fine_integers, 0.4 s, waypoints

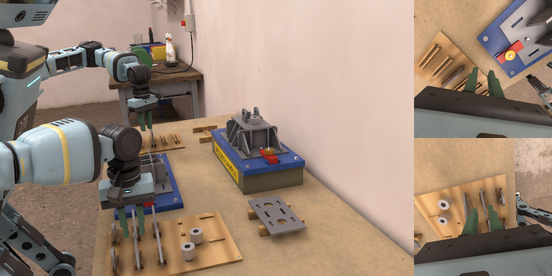R 382 -432 93, 0 0 -100, -100 1 0, 23. L 466 240 122, 0 -1 -100, -82 -58 0, 23. Base. Camera 411 -1134 536, 20 92 -33, 97 -24 -7
38230,-43164,9348,22089,-22315,37,2348,46606,23972,12186,27871,-14407,50,2277,0,0,0

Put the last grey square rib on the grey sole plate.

38229,-43172,9348,21987,-22402,70,2349,48531,34661,11821,23748,-20596,-14,2277,77,108,-2
